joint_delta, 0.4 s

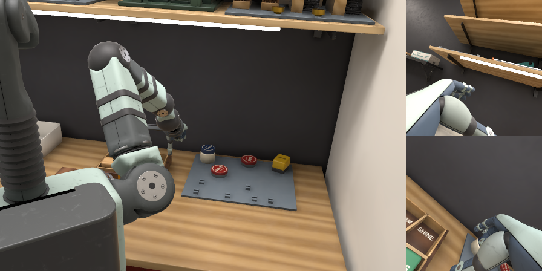R joints 139 -2 -47 117 -17 18 27, 480 -490 915, 21 -9 -97, 66 -72 22, 48, tips 12 -2 105, 12 81 105, 6 36 62, -8 34 55. L joints 143 62 41 111 -17 -3 -4, 541 140 1187, 17 -97 -14, -91 -10 -41, 81, tips 13 10 103, 18 -89 104, 3 -89 105, -11 -90 102. Torso joints 628. Base. Camera -529 33 1496, 76 -48 -43, -52 -86 4

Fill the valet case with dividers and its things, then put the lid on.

R458601403438496531432499t500501500i500500500m500500500r500500500 B500500500
